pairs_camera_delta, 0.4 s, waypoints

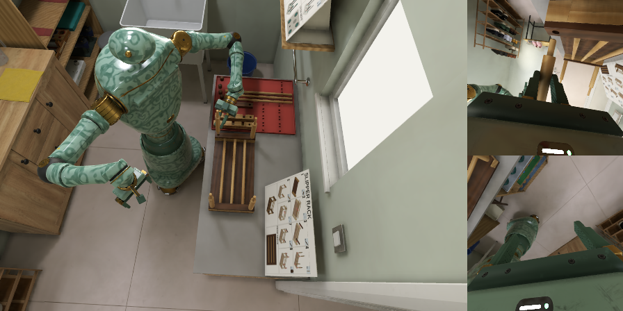R -365 143 1011, -3 42 91, -56 74 -37, 110. L -77 -157 1354, -42 91 -6, 90 41 -15, 22. Base. Camera 1297, 3 -43 -90

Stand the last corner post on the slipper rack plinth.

R: position x=+0 y=+0 z=+0 rotation rx=-0.1 ry=+0.0 rz=+0.0 | L: position x=-1 y=+4 z=+8 rotation rx=-0.3 ry=-0.3 rz=+0.0 grip=-22 | base forward=+0 left=+0 turn_left=+0.0
